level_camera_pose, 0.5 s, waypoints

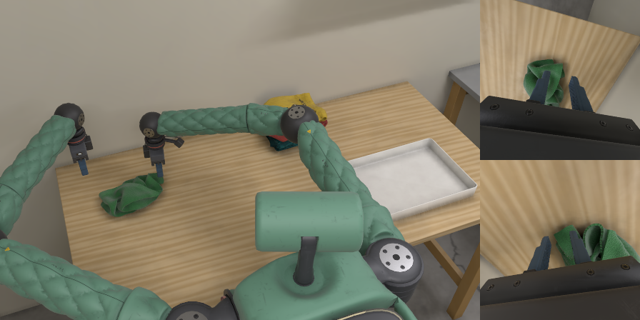R -299 1339 1376, 0 100 0, 18 0 -98, 34. L -522 1213 1259, 0 100 0, -36 0 93, 34. Base. Camera 1389, 0 68 73, 100 1 0
R425835594500600500518500402034 L370803565500600500464500593034 B500500500

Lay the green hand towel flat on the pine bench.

R425841594
